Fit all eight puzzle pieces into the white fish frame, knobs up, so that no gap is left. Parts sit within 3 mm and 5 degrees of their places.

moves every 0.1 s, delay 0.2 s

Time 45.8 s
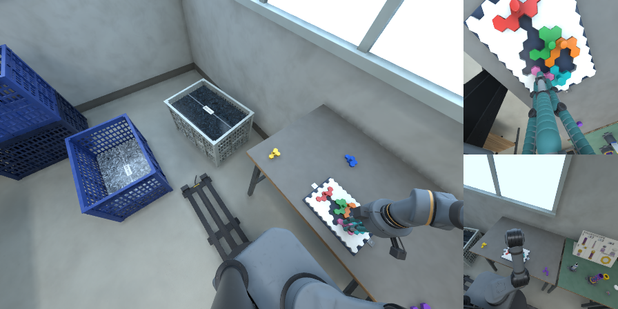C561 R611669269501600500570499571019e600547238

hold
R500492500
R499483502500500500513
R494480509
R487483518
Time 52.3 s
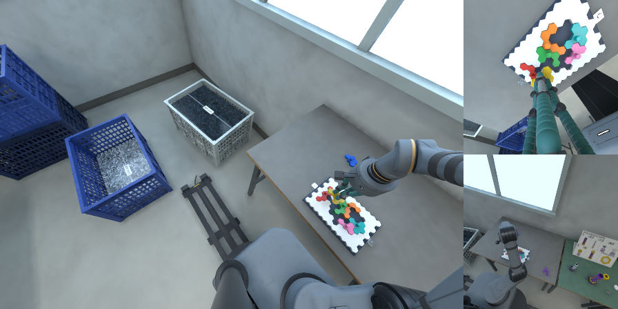C561 R604657295500600501556501417012e595547249

R502506498
R501503500
R500502500
hold
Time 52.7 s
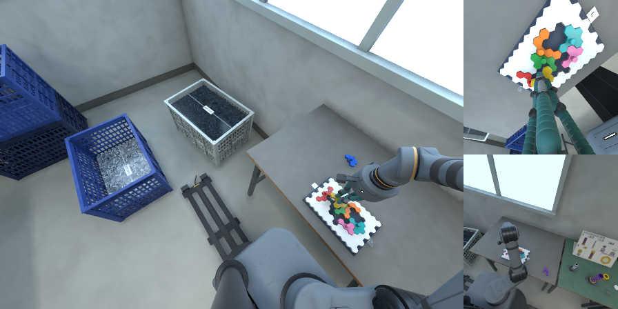C561 R607660293500600501550500414012e597548249

hold
hold
R500503500
R499507499
R499511499
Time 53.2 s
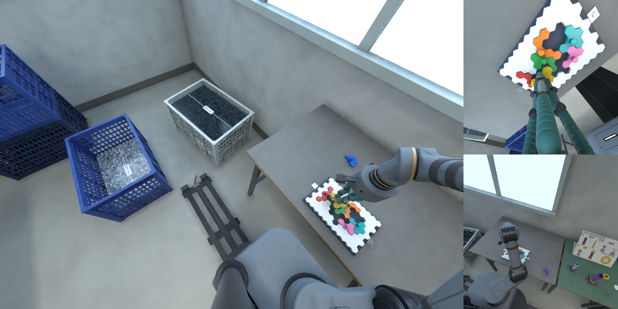C561 R607661293500600501551501414012e597548249

R500513500
R500512500
R500510500
R500508500
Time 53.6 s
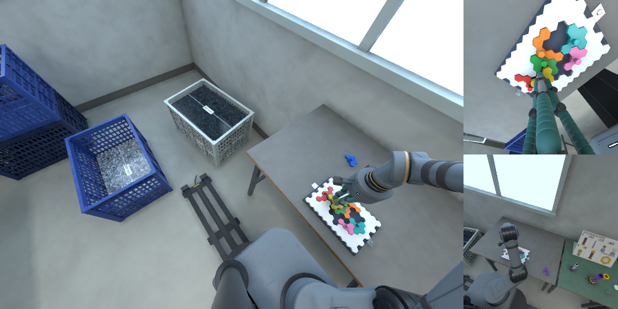C561 R606666293500600500551500414012e597549251

R500506500
R500503500
R500501500
hold
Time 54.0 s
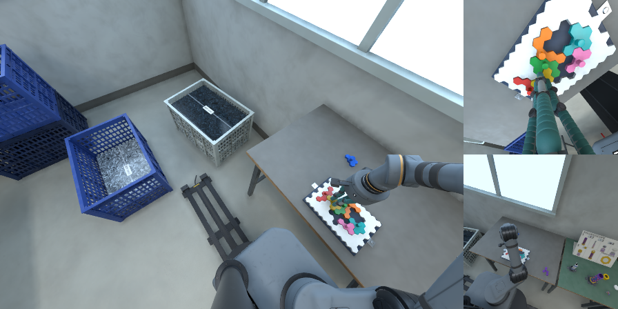C561 R606669293500600501551500414012e598551254

hold
R500500500500499500510
R500500500500499500507
hold
hold
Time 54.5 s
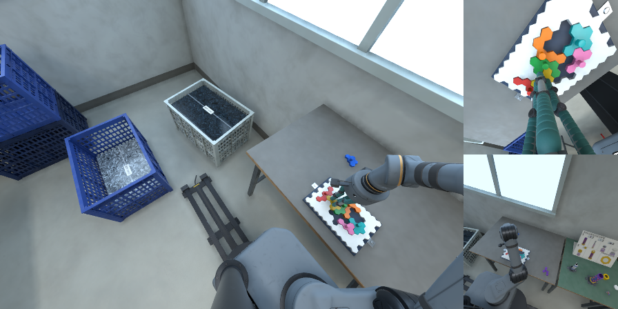C561 R606669293500600501551501414016e598551254

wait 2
R500492500
R500483499500500500513
R504480492
R509483483
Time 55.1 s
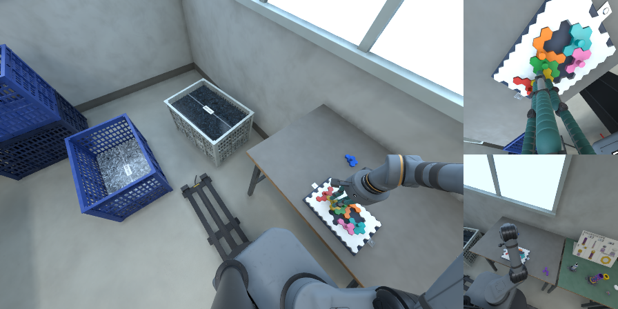C561 R606667292500600501551501414019e597549251

R516488470
R521491460
R523494455
R523497454
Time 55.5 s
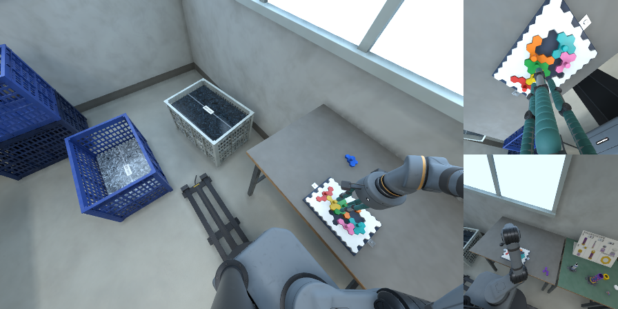C561 R610661285500600501552501414032e598546243

R524499454
R524500454
R524500453
R524500453
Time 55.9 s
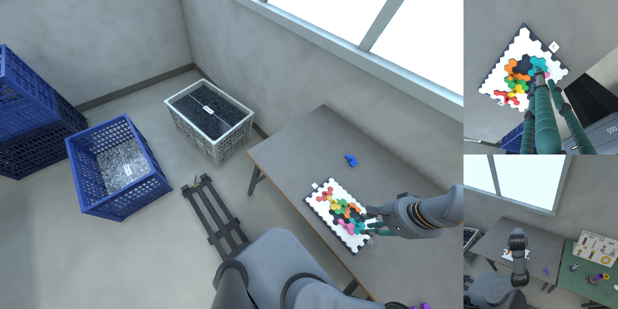C561 R621659266500600501552501414032e600544228

R524500453
R525500454
R525500455
R524500455
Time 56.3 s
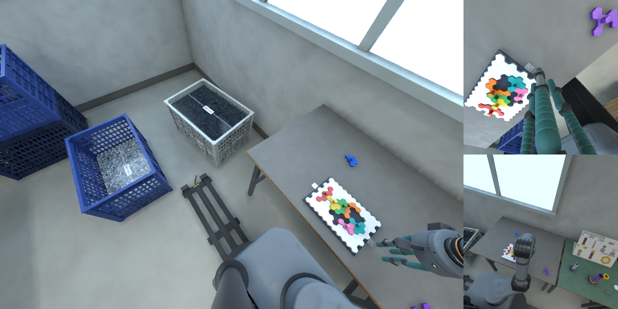C561 R632659246500600501552501414032e602543216

R524501454
R525502454500499499500
R523504457
R521506460
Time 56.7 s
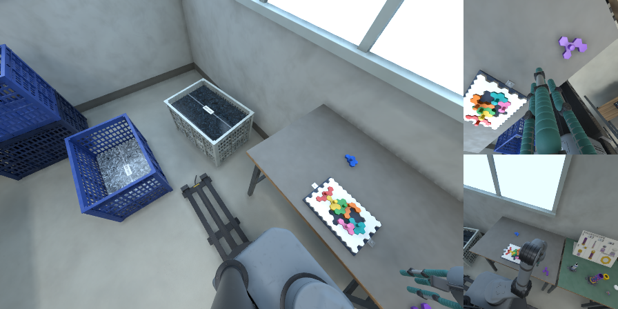C561 R642659226500600501552501414032e605544206

R516509469
R511510480
R507509489e508507494
R503507496499500500500
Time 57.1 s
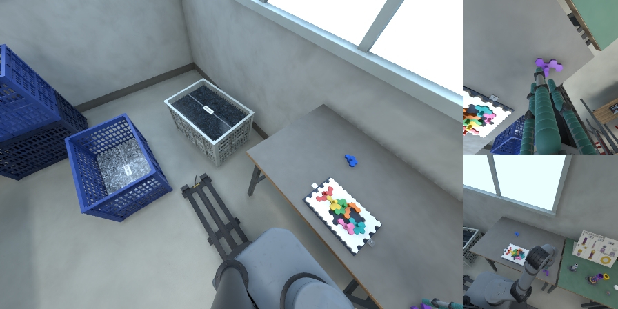C561 R651662209500600502552501415032e610546198

R500504499
hold
hold
hold
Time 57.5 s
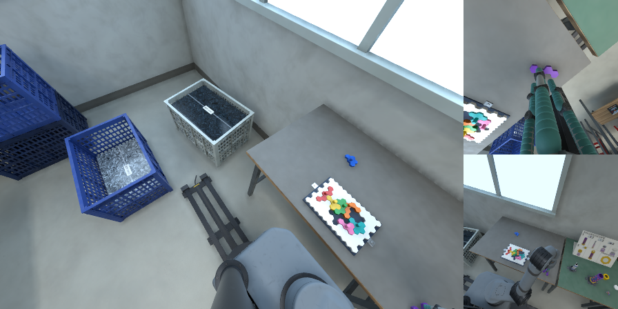C561 R653665206500600501552501415032e613548197

R501507499
R501514498500500500490
R501515498
R500510500
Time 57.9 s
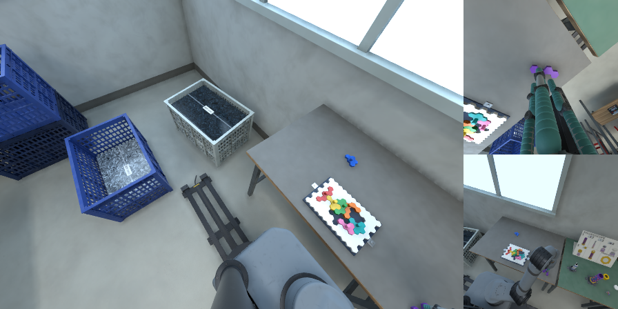C561 R653667206500600501553500415032e615549197

R500504500
R500501500
hold
R500500500500500500478
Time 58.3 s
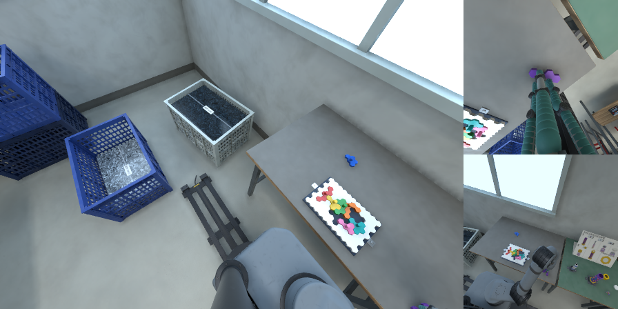C561 R653671206500600501552500415022e617551197

hold
hold
hold
hold
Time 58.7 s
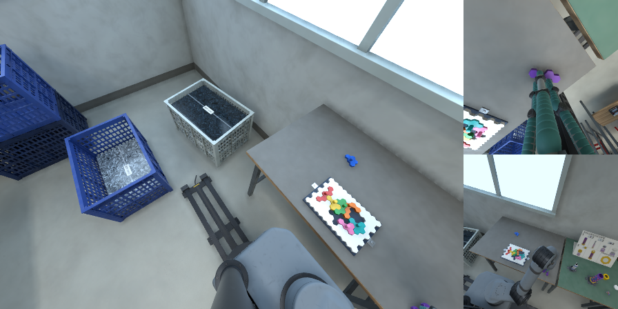C561 R653671206500600501552500415015e617551197

hold
hold
hold
hold
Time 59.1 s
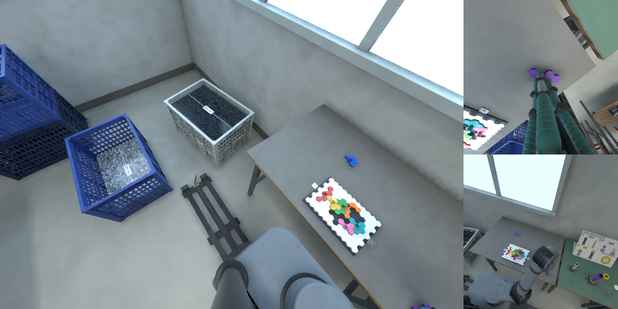C561 R653671206500600501552500415012e617551197

hold
R500490500
R499480501
R495476506500496500500
R491478514500491500500
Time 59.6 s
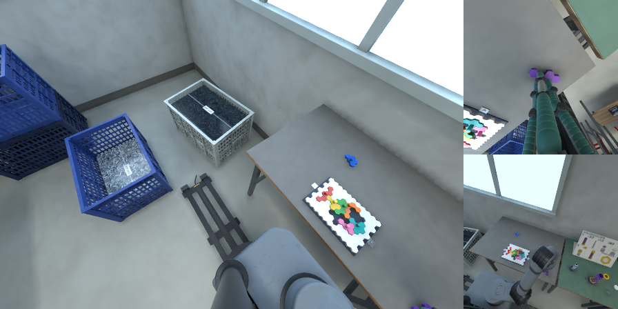C561 R653668206501600501552500415012e614549197

R483482527500485500500
R476487538500479500500
R471492544499475501500
R469495546500473501500
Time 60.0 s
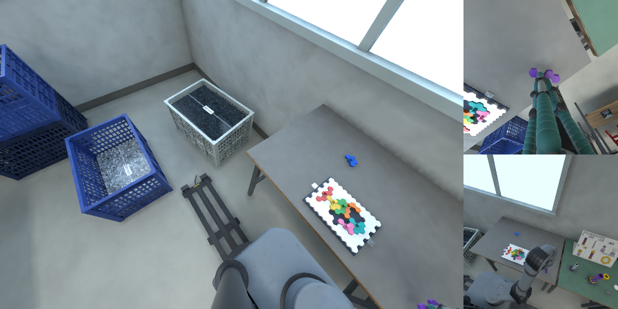C561 R648659214501600501566500425012e605544200

R469498547500472501500
R469499547500472501500
R469499547500472501500
R469498547501472501500
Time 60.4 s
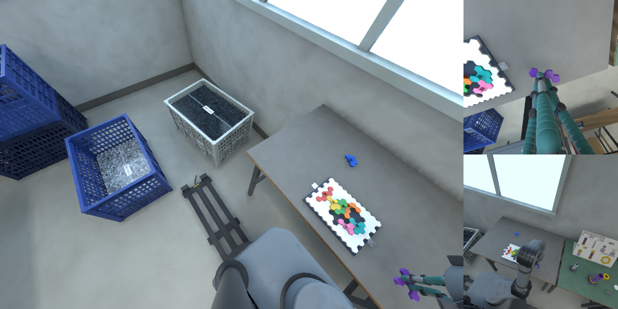C561 R635657234502600500590498457012e599542209

R469498547501473501500
R469499548501473501500
R469500548500473501500
R471501546500474501500
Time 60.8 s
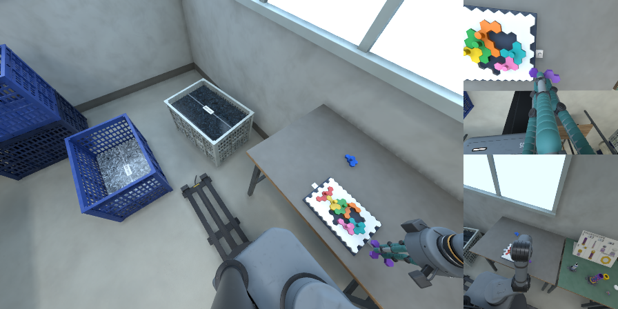C561 R621656254502600500600498496012e596542219

R474503541501476501500
R479505533501480501500
R485507524501486501500
R490509515500492500500
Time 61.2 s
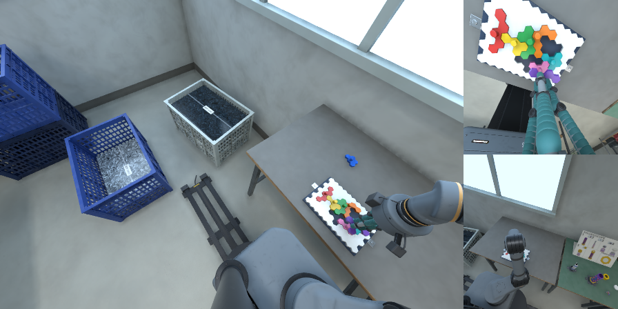C561 R609657272501600500594499533012e595543232

R495508508501496500500
R499506503e501504501
R500504500
R500502499500500500500
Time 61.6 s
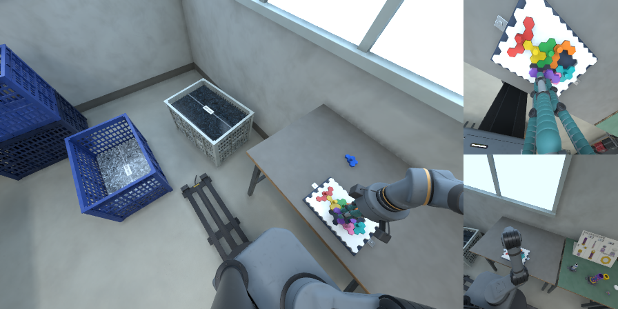C561 R605660278501600500590499544012e595545237

hold
hold
hold
R501503499
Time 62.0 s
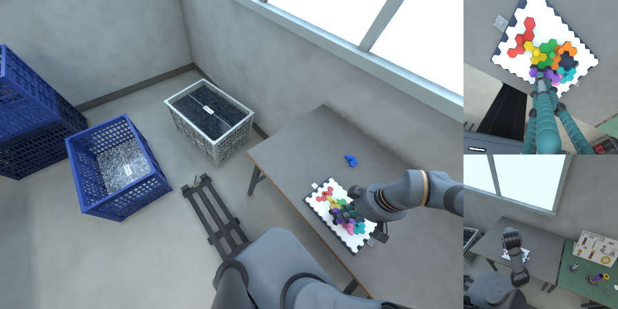C561 R605661278501600501590499544012e595545237

R501507500
R501511500
R500512500500499500500
R500512499
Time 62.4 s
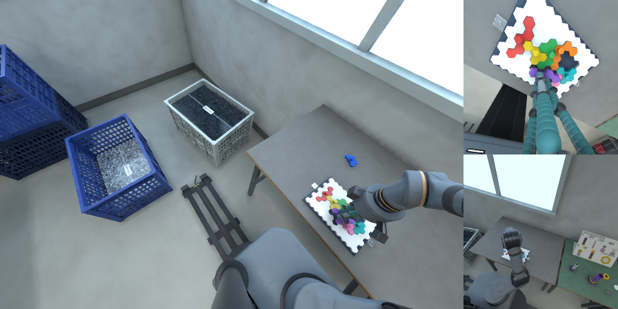C561 R605663278501600500590499544012e596546238

R500510499
R500508500
R500506500
hold
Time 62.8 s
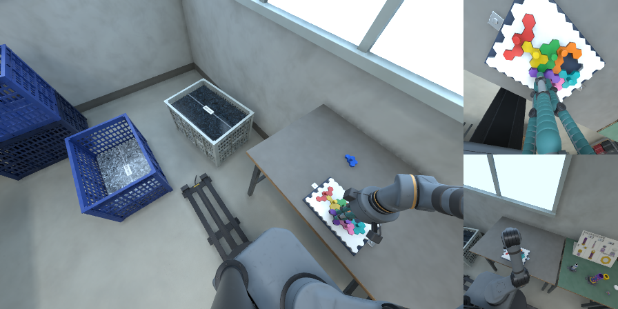C561 R605668278501600500590499544012e596548241

R500501500
hold
hold
R500500500500500500510
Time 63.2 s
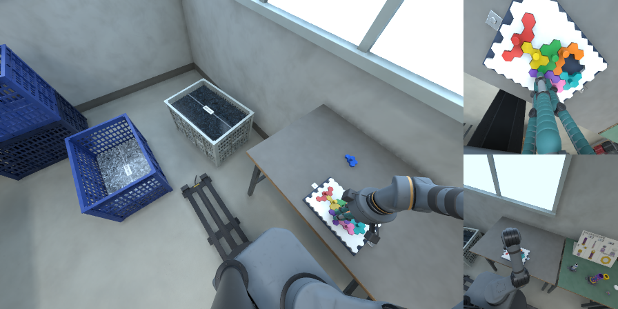C561 R605669278501600501590499544012e597548243

R500500500500500500507
hold
hold
hold
hold
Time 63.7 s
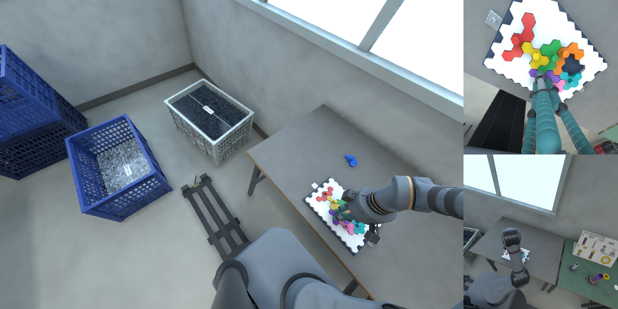C561 R605669278501600500590499544019e597548243

R500491500
R501483502500500500513
R505481508
R510483517
R517487530
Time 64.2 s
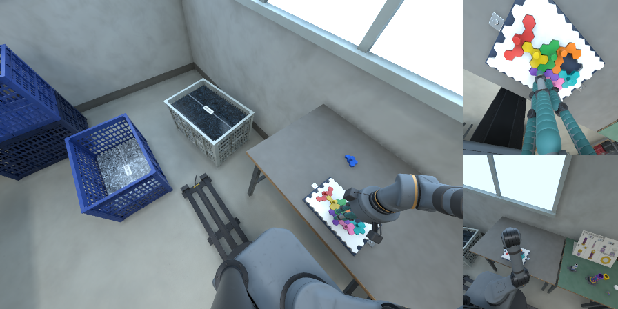C561 R605666278501600501590499544020e596547240

R523491539
R526495544
R527497546
R527499546
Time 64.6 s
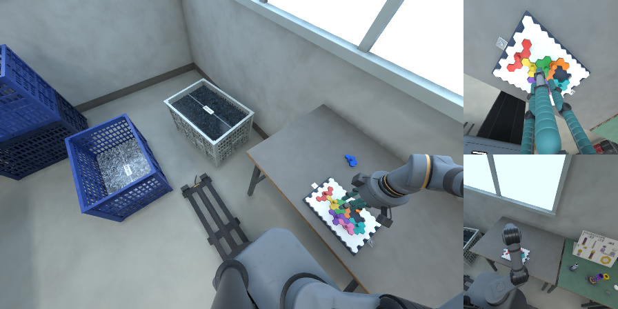C561 R612660290500600500590499544032e599548246

R527500546
R527500546
R527500546
R527501545
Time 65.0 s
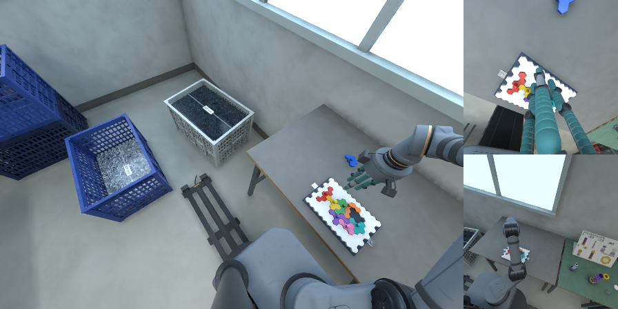C561 R623659309500600500590500544032e605555262

R527502545
R526504543
R524506540
R518509531
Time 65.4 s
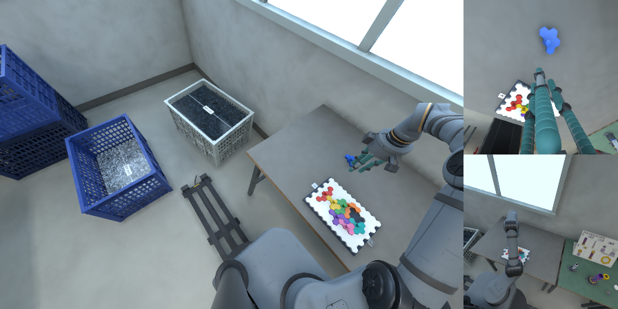C561 R634659329500600499590500544032e611566278

R513510522
R508509512
R504507505
R501504502
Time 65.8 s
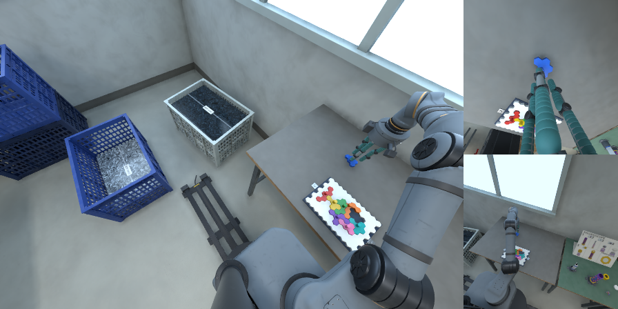C561 R642662342500600499590500544032e615578291

R500501501501500500500
hold
hold
R500509500
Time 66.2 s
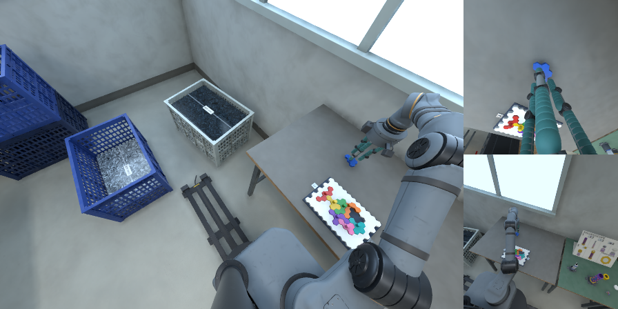C561 R643664344501600500590499544032e615580292

R500516500500500500490
R500516500
R500511500
hold
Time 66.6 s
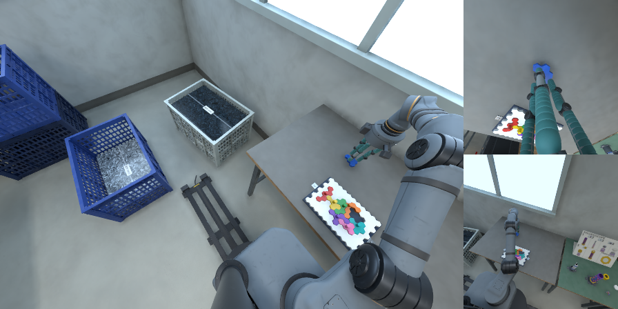C561 R643668344500600500590499544032e615581292

R500502500
hold
R500500500500500500478
hold
